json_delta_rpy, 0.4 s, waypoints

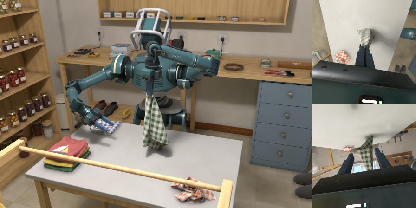R 457 -111 918, 1 87 -49, -100 0 -2, 59. L 458 130 1140, 8 -8 -99, -98 17 -9, 3. Base. Camera 1664 582 1661, -86 -30 -41, -32 95 -2

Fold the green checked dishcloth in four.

{"right": {"position": {"x": 0.1, "y": 3.2, "z": -2.9}, "rotation": {"roll": -0.3, "pitch": -0.1, "yaw": 0.0}}, "left": {"position": {"x": 0.9, "y": -0.7, "z": -4.0}, "rotation": {"roll": 1.3, "pitch": 0.0, "yaw": 0.5}, "grip": 0.05}, "base": {"forward": -0.1, "left": -0.1, "turn_left": 0.0}}
